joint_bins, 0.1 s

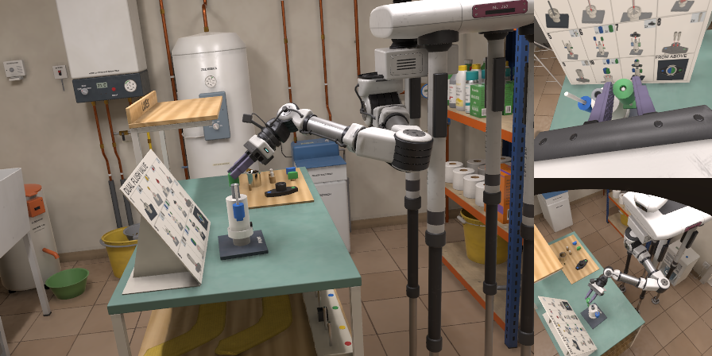R joints -97 82 83 140 137 74 -63, 685 201 206, 77 25 -59, 31 -95 0, 28. Torso joints 675. Base. Camera 483 1548 572, 8 -96 -28, -99 -5 -10

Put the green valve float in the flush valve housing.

127 125 133 128 134 127 128 57 128 128 128 128
